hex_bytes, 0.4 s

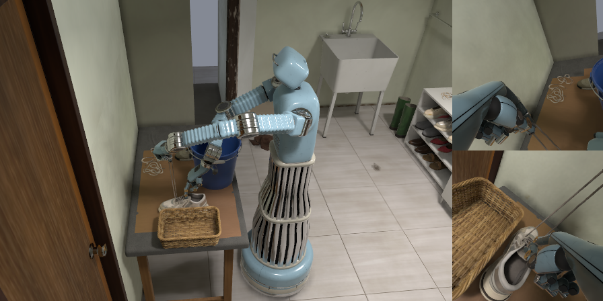R -116 1339 1418, 40 91 4, -91 40 -4, 0, tips 34 119 86, 32 166 128, 6 63 69, -9 58 63, -21 58 57. L -249 1117 1387, 24 97 6, 74 -14 -66, 0, tips 16 -84 125, 19 -93 128, 6 -70 80, -10 -65 57, -22 -62 51. Camera 1477, 1 61 79, 100 -1 0

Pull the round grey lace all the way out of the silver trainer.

80183676A800800800FFF8008008008008008008008008008008008008008008008007FF800800800800FFF800800800800800800800800800800800800800800800
